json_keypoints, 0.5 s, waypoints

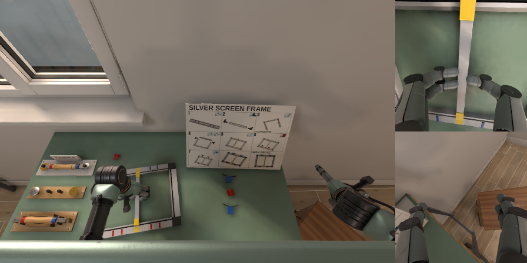R 336 -485 153, 50 -46 -73, -77 -63 -13, 126, tips 0 -75 146, 12 74 147, -12 74 147. L 327 243 7, -2 -10 -99, -16 98 -10, 12, tips 0 17 129, 12 -12 130, -12 -12 130. Base. Head 0 56. Camera 122 -1 801, 56 0 -83, 0 -100 0
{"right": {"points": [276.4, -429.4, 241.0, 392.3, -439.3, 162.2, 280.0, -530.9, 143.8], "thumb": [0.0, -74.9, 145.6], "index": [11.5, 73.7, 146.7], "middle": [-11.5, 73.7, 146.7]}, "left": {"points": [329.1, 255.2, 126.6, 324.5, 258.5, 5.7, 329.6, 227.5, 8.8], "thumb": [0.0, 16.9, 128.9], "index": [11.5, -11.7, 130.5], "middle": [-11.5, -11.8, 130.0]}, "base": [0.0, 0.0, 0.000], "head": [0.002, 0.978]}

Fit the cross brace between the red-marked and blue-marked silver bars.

{"right": {"points": [276.6, -429.1, 241.1, 392.4, -438.9, 162.3, 280.1, -530.5, 144.1], "index": [11.5, 73.6, 146.8], "middle": [-11.5, 73.6, 146.8]}, "left": {"points": [325.0, 254.8, 122.6, 324.1, 252.5, 2.2, 327.3, 232.8, 4.2], "thumb": [0.0, 11.6, 126.6], "index": [11.5, -6.9, 128.3], "middle": [-11.5, -7.8, 128.0]}}
